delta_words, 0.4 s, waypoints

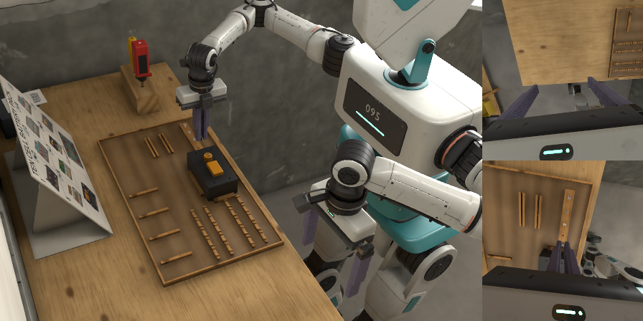R -65 1078 1294, -1 100 -1, 90 1 44, 8. L 208 892 704, 0 100 0, -50 0 86, 128. Base. Camera 1154, 3 67 74, 100 -5 0

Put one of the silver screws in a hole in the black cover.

R right 47 up 33 near 88 tipaway 0 close 2 L near 1 B500500500
